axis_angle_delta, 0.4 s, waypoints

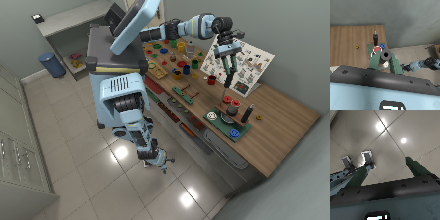R 118 -301 393, 0 0 -100, -2 -100 0, 110. L 540 -211 1214, 7 -70 -71, -100 -10 0, 27. Base. Camera 137 -721 1716, 7 60 -80, 97 -23 -8

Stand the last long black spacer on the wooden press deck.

right position: 0.0 0.0 0.0
left position: 0.0 0.2 -1.6; rotation: 0.50 0.87 0.00 0.2; gripper: 2.2
base: 0.0 0.0 0.0
